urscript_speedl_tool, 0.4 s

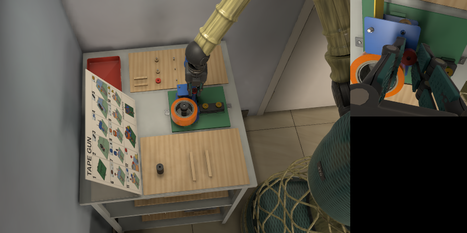R 67 1173 741, -1 100 0, 100 1 0, 21. Base. Camera 1286, -1 89 46, 100 1 0

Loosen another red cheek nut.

speedl(in_tool([0.000, 0.000, 0.000, 0.00, 0.00, -0.22]), a=5)
rq_move(171)
set_base([0.000, 0.000, 0.000])
